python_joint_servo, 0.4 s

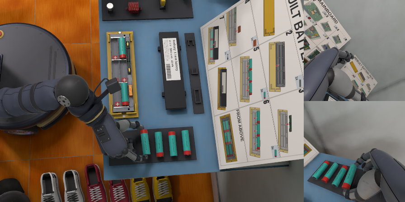R joints 12 13 10 114 -19 -79 85, 567 -427 41, 68 2 -73, 10 -99 7, 40, tips 15 9 124, 15 84 126, 6 44 64, -10 41 57, -22 41 51. L joints 49 42 -40 140 12 -63 145, 503 59 348, 46 -89 7, -89 -45 3, 96, tips 15 12 123, 21 -106 124, 4 -106 125, -13 -107 122, -28 -104 102. Torso joints 604. Base. Camera 538 -544 808, 7 28 -96, 100 -3 7
right.servo_j([0.206, 0.235, 0.176, 1.985, -0.333, -1.379, 1.482])
right.gripper.move(0.040)
right.move_thumb(0.015, 0.009, 0.124)
right.move_index(0.015, 0.084, 0.126)
right.move_middle(0.006, 0.044, 0.064)
right.move_ring(-0.010, 0.041, 0.057)
right.move_little(-0.022, 0.041, 0.051)
left.servo_j([0.854, 0.726, -0.692, 2.450, 0.217, -1.095, 2.528])
left.gripper.move(0.096)
left.move_thumb(0.015, 0.012, 0.123)
left.move_index(0.021, -0.106, 0.124)
left.move_middle(0.004, -0.106, 0.125)
left.move_ring(-0.013, -0.107, 0.122)
left.move_little(-0.028, -0.104, 0.102)
torso.move(0.604)
base.move(0.000, 0.000, 0.000)

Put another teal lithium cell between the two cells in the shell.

right.servo_j([0.215, 0.416, 0.019, 2.092, -0.247, -1.453, 1.159])
right.gripper.move(0.025)
right.move_thumb(0.015, 0.024, 0.123)
right.move_index(0.016, 0.069, 0.125)
right.move_middle(0.006, 0.045, 0.063)
right.move_ring(-0.010, 0.042, 0.056)
right.move_little(-0.022, 0.042, 0.050)
